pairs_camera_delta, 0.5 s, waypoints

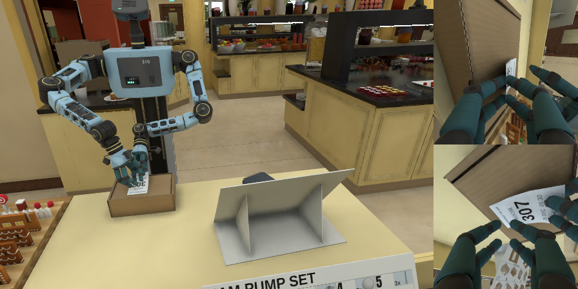R -317 142 1007, 43 87 25, 35 -42 84, 13, tips 18 -15 131, 19 14 131, -19 14 131, -19 -15 131. L -326 125 1092, 12 82 -55, 4 -56 -83, 0, tips 19 6 129, 19 -4 130, -19 -5 130, -19 5 131. Base. Camera 1491, -3 -90 -44

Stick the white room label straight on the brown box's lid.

R: position x=+4 y=+4 z=+3 rotation rx=-0.1 ry=+0.1 rz=+0.0 grip=+1 thumb thumb_x=+0 thumb_y=+0 thumb_z=+0 index index_x=+0 index_y=+0 index_z=+0 middle middle_x=+0 middle_y=+0 middle_z=+0 ring ring_x=+0 ring_y=+0 ring_z=+0 | L: position x=-1 y=+1 z=+1 rotation rx=+1.3 ry=+0.0 rz=+0.1 thumb thumb_x=-1 thumb_y=-18 thumb_z=-10 index index_x=+0 index_y=+29 index_z=-21 middle middle_x=+0 middle_y=+30 middle_z=-22 ring ring_x=+0 ring_y=-31 ring_z=-23 | base forward=+0 left=+0 turn_left=+0.0
